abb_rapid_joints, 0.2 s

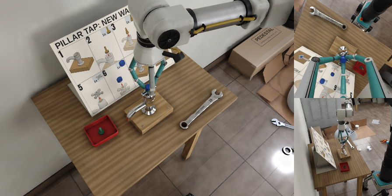R joints 76 36 -81 114 80 -95 -17, 523 -84 1012, -1 0 -100, -6 100 0, 16, tips 0 -14 199, 13 8 199, -12 8 199. Torso joints 468. Base. Camera 177 175 1633, 43 -31 -85, -59 -81 0
MoveAbsJ [75.8,36.1,-81.0,113.7,79.7,-94.9,-17.2], vmax, fine, tool0;
g_MoveTo 16.4;
Set_thumb [0.0,-14.1,198.8];
Set_index [12.8,7.6,199.2];
Set_middle [-12.2,8.4,199.4];
Set_torso [467.9];
Set_base [0.0,0.0,0.0];

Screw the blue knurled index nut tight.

MoveAbsJ [73.7,35.9,-78.8,114.1,78.1,-96.7,19.0], vmax, fine, tool0;
g_MoveTo 1.6;
Set_thumb [0.0,-4.4,195.5];
Set_index [0.3,0.4,194.3];
Set_middle [1.8,-2.6,193.4];
Set_base [-0.1,0.0,0.0];
